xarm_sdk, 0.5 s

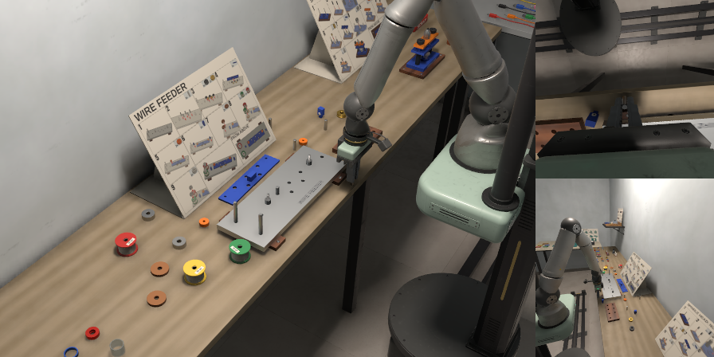R 311 206 31, 0 0 -100, 0 100 0, 9. Base. Camera -333 1532 1201, 44 -64 -63, -82 -57 0
arm.set_servo_cartesian([310.7, 206.1, 30.9, -179.9, -0.1, -180.0])
arm.set_gripper_position(68)
base.move(0.0, 0.0, 0.0)

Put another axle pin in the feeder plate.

arm.set_servo_cartesian([349.1, 243.2, 70.9, -180.0, 0.0, -180.0])
arm.set_gripper_position(0)
